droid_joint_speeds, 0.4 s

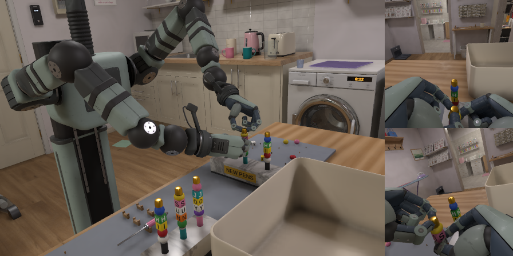R joints 112 -1 16 78 -40 14 29, 606 99 113, -10 92 -37, 99 10 0, 2, tips 12 28 104, 13 48 106, 5 38 52, -8 36 47. L joints 138 17 23 109 11 21 36, 607 103 142, 32 -62 -72, -88 -48 1, 2, tips 15 -27 91, 16 -47 92, 6 -37 54, -8 -34 49. Torso joints 643. Base. Camera 1003 -509 410, -65 69 -32, 74 67 -8

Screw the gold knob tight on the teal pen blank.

[-0.01, 0.00, 0.00, -0.01, 0.00, 0.00, 0.00, 1.00, 0.000, 0.000, 0.000, 0.000, 0.000, 0.000, 0.000, 0.000, 0.000, 0.000, 0.000, 0.000, -0.32, 0.31, -0.17, -0.70, -1.06, -1.29, -1.22, 1.00, 0.000, 0.000, 0.000, 0.000, 0.000, 0.000, 0.000, 0.000, 0.000, 0.000, -0.002, -0.003, 0.000, 0.000, 0.000, 0.000]
